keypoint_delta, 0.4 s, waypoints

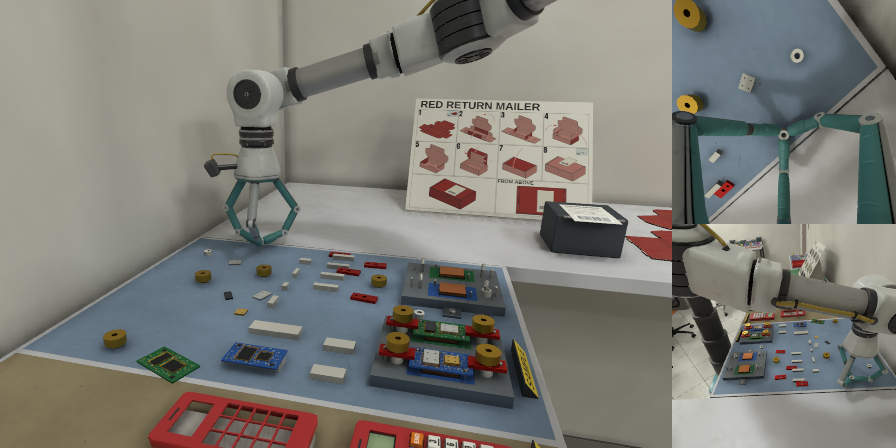R -138 308 787, 0 100 0, 0 0 100, 10, tips 0 -12 167, 10 6 167, -9 5 167. Base. Camera 298, 0 30 95, 100 -2 0

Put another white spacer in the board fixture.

R499487500501500510501500490t500501499i497498499m503499499 B500500500
